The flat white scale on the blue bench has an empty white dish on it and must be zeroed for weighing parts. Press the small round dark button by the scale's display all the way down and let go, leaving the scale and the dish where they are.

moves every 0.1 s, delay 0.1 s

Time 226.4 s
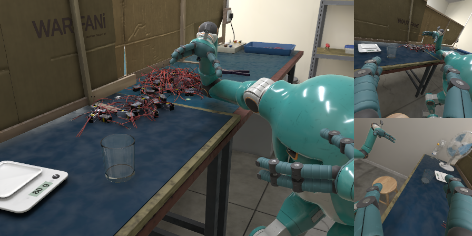C522 R515555496478531407405470512126t500425646i512574647m488574647e537601588 L553563369448511584583483554126t500575645i512426647m488426647e618621338

hold
R500498500 L500498500
R501492500e497494498 L501492500e501492500
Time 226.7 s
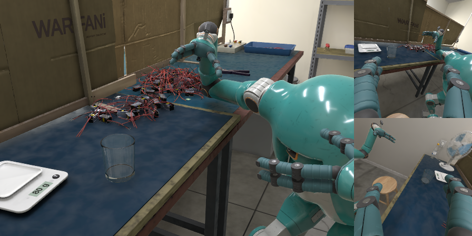C522 R515555496478531407405470512126t500425646i512574647m488574647e537601588 L553563369448511584583483554126t500575645i512426647m488426647e618621337

R501485501e497488498 L501484501e503483501
R501479501e497482498 L501478501e503477501
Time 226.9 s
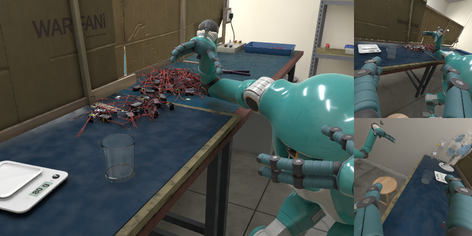C522 R516551496478531407405470512126t500425646i512574647m488574647e536598588 L553559369448511584583483554126t500575645i512426647m488426647e618617338

R501475500500500500500e496477498 L500475500e501475500
R500474500e495476498 L500474499500500501500e500474499
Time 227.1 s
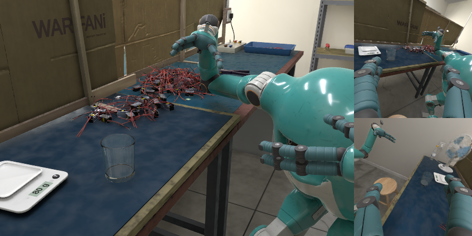C522 R516547496478531407405470512126t500425646i512574647m488574647e536595587 L553555370448511584583483553126t500575645i512426647m488426647e619614338

R500479500e498480499 L500478500e501478500
R500481500e500482500 L500481501e501480501
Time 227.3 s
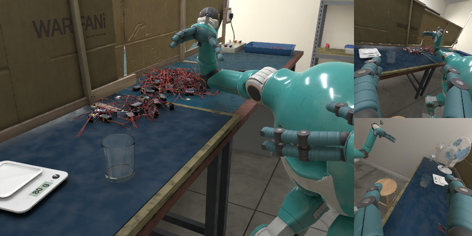C522 R516541496478531407405470512126t500425646i512574647m488574647e535588587 L553548369448511585583484553126t500575645i512426647m488426647e619606337

R500480500e499482499 L500481500e501480501
R500480500500500501500e499481499 L500481499e501479501
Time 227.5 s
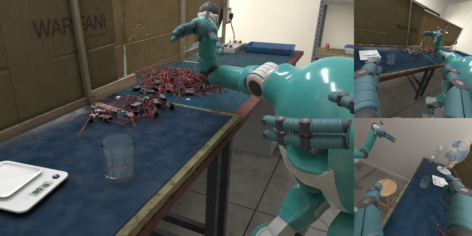C522 R516536496478531407405470512126t500425646i512574647m488574647e534584587 L553544370448511585583484553126t500575645i512426647m488426647e619602338

R500481500e500482500 L500482500e502480501
R500481500e500481500 L500481500e501479501
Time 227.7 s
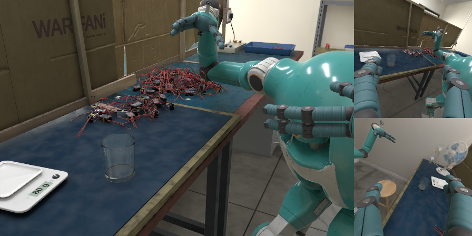C522 R516532496478531407406469512126t500425646i512574647m488574647e534579587 L553540370448511585583484553126t500575645i512426647m488426647e619597338

R500481500e499482499 L500481500e501479502
R499480499e499481499 L499480500e502478502
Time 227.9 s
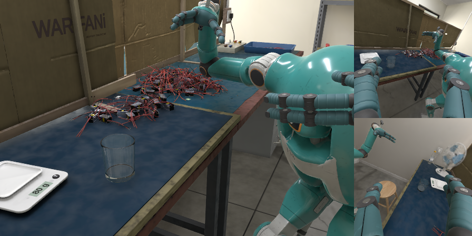C522 R516529496478531407406469512126t500425646i512574647m488574647e534577587 L553536370448510585583484553126t500575645i512426647m488426647e619595338

R499483499e500482499 L499483500e503479502
R499489500500500499500e502488499 L499489499500500499500e504485503
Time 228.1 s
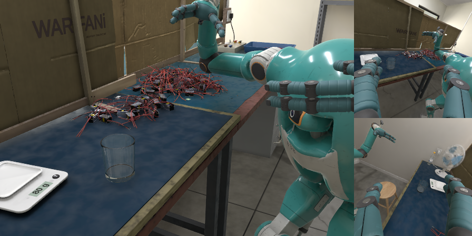C522 R516524496478531407406469512126t500425646i512574647m488574647e534571586 L553531370448511585583484553126t500575645i512426647m488426647e620588339

R499496500e500495499 L499497499e503493502
R499500499
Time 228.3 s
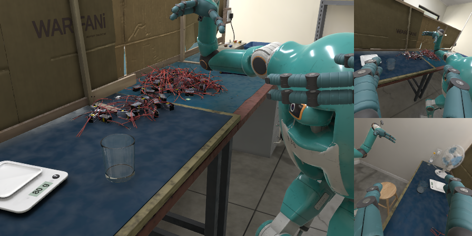C522 R515523496478531407405470512126t500425646i512574647m488574647e534570586 L553531369448511585583483553126t500575645i512426647m488426647e621586339

hold
hold
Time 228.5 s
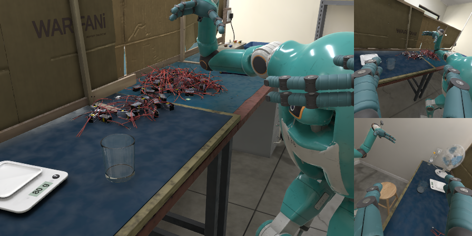C522 R515523495478531407405470512126t500425646i512574647m488574647e534570586 L553531369448511585583483553126t500575645i512426647m488426647e621586339

hold
hold
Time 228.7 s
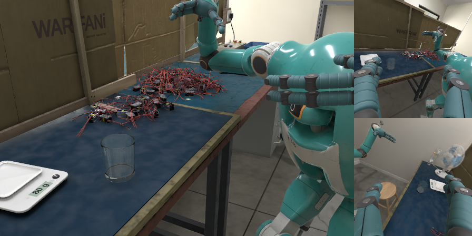C522 R515523495478531407405470512126t500425646i512574647m488574647e534570586 L553531369448511585583483553126t500575645i512426647m488426647e621586339

hold
L500500500
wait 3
R493512498t500503500i500497500m500497500
R486525494t500512500i500489500m500489500
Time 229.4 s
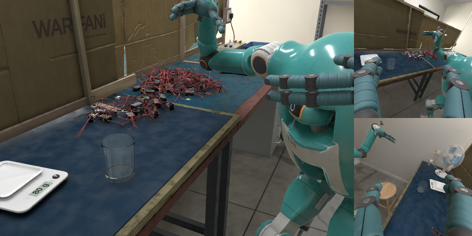C522 R515523495478531407405470512126t500425646i512574647m488574647e535572586 L553531369448511585583483553126t500575645i512426647m488426647e621586339

R479535491501500499500i500488500m500488500
R473541490501501499500t500510499i500489499m500489499
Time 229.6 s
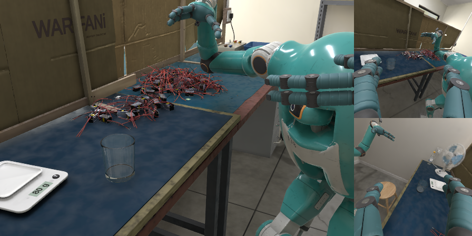C522 R511530494479531407405470512118t500432646i512567647m488567647e536577586 L553531369448511585583483553126t500575645i512426647m488426647e621586339

R469542489501501499500t500507499i500490499m500490499
R468541488502501498500t500506500i500489500m500489500
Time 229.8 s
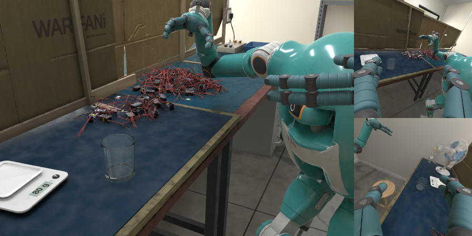C522 R506537492478532408405471512107t500437646i512561647m488561647e537580586 L553531369448511585583483553126t500575645i512426647m488426647e621586339

R465540488503502498500t500506500i500488500m500488500
R463538487503503497500t500506500i500487500m500487500
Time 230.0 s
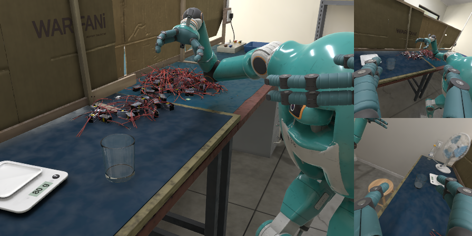C522 R497549489478534409405472512095t500442646i512554647m488554647e538584585 L553531369448511585583483553126t500575645i512426647m488426647e621586339

R461534486503503497500t500507500i500488500m500488500
R459531485504503497500t500508500i500488500m500488500
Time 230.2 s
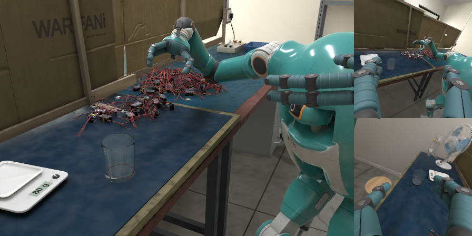C522 R491555486478536409404474513087t500444646i512548647m488548647e538584584 L553531369448511585583483553126t500575645i512426647m488426647e621586339

R458529483504503496500t500509500i500488500m500488500
R456526482505504495500t500509500i500488500m500488500
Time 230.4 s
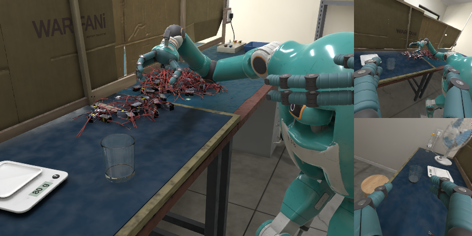C522 R480564482477540411404476514073t500450646i512540647m488540647e532581582 L553531369448511585583483553126t500575645i512426647m488426647e621586339

R455523480506504495500t500509500i500488500m500488500
R455520477506504495500t500509500i500488500m500488500
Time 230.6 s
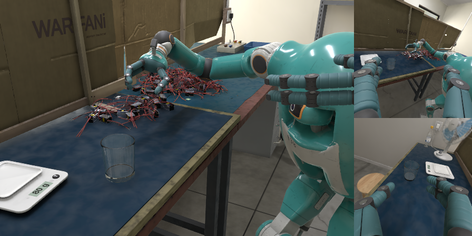C522 R470570478476545414403480516061t500455646i512533647m488533647e526576578 L553531369448511585583483553126t500575645i512426647m488426647e621586339

R456518473506505494500t500511500i500488500m500488500e465484471
R457516470506506494500t500512500i500488500m500488500e464492463
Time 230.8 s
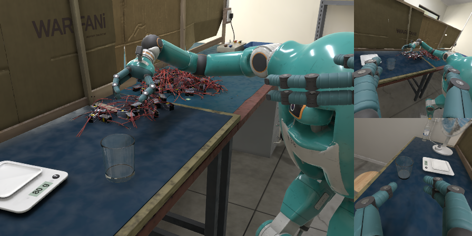C522 R460575472476549416403483518048t500460646i512526647m488526647e518573572 L553531369448511585583483553126t500575645i512426647m488426647e621586339

R459515467507506494500t500512500i500495500m500495500
R462516464508505493500t500512500i500495500m500495500
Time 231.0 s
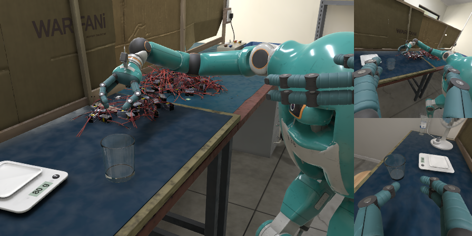C522 R451579466475555420403487521035t500467646i512519647m488519647e511572562 L553531369448511585583483553126t500575645i512426647m488426647e621586339

R465516461508506492500t500512500
R469517459508506492500t500502499i500497499m500497499
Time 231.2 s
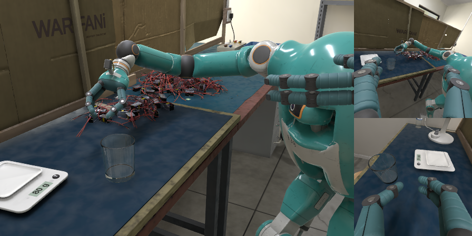C522 R443584458476561424403491523026t500474646i512518647m488518647e504572551 L553531369448511585583483553126t500575645i512426647m488426647e621586339

R474516459508506493500t500510496i500490497m500490497
R479515461507506494500t500503500i500499500m500499500
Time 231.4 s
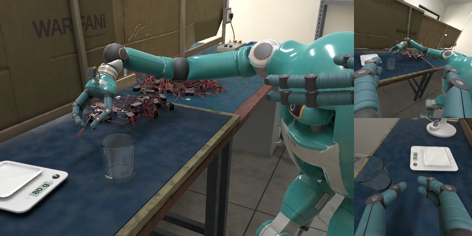C522 R437588449477567429404495527021t500478645i512516646m488516646e499572538 L553531369448511585583483553126t500575645i512426647m488426647e621586339

R485513468506505495500t500511497i500494498m500494498
R490510477504503496500t500516494i500490496m500490496
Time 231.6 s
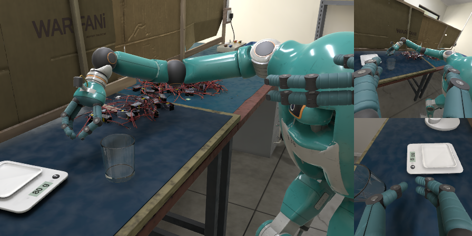C522 R433592441478571434405498530013t500482644i512512645m488512645e496571528 L553531369448511585583483553126t500575645i512426647m488426647e621586339

R495505487502502498500t500499501i500502501m500502501
Rt500495503i500506502m500506502
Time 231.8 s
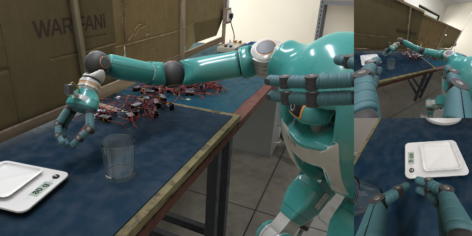C522 R431594437479574436405500532000t500491641i512507643m488507643e496571523 L553531369448511585583483553126t500575645i512426647m488426647e621586339

hold
hold
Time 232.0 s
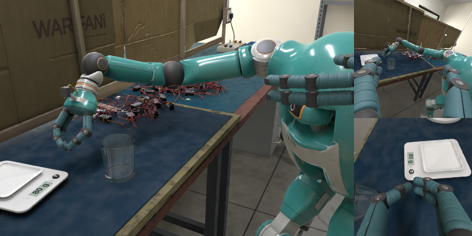C522 R431594436478574436405500532010t500485644i512512646m488512646e496571523 L553531369448511585583483553126t500575645i512426647m488426647e621586339

hold
hold
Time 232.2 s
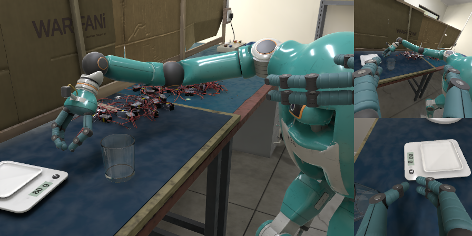C522 R431594436478574436405500532015t500483645i512515646m488515646e496571523 L553531369448511585583483553126t500575645i512426647m488426647e621586339

R500501492
R500503483
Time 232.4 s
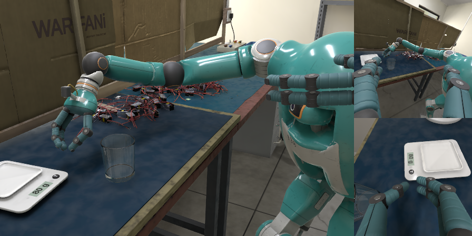C522 R431594435478574436405500533015t500483645i512515646m488515646e496571522 L553531369448511585583483553126t500575645i512426647m488426647e621586339

R500504477
R500506477
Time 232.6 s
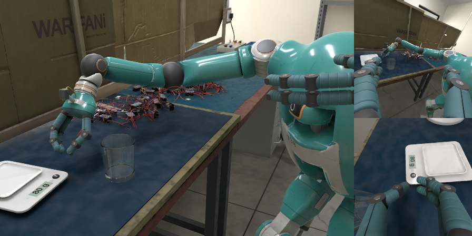C522 R431595430478574436405500532015t500483645i512515646m488515646e495571518 L553531369448511585583483553126t500575645i512426647m488426647e621586339

R500507476
R500508477
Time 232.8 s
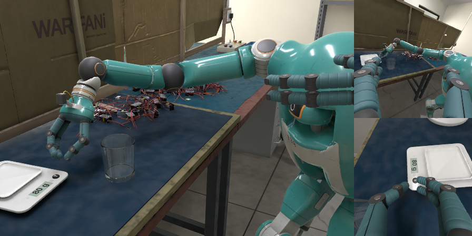C522 R431597425478574436405500532015t500483645i512515646m488515646e496571513 L553531369448511585583483553126t500575645i512426647m488426647e621586339

R500509483
R500510490
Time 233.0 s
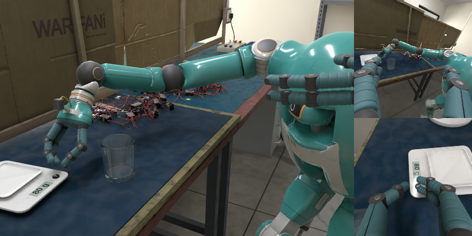C522 R431599421478574436405500532015t500483645i512515646m488515646e496571509 L553531369448511585583483553126t500575645i512426647m488426647e621586339

R500511496
R500511498
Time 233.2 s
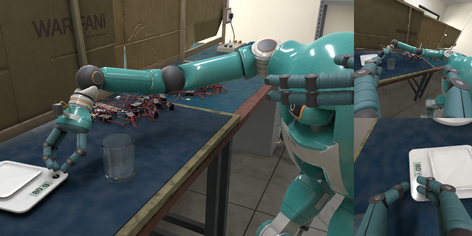C522 R431601420478574436405500533015t500483645i512515646m488515646e496572508 L553531369448511585583483553126t500575645i512426647m488426647e621586339

R500512500
R500510500
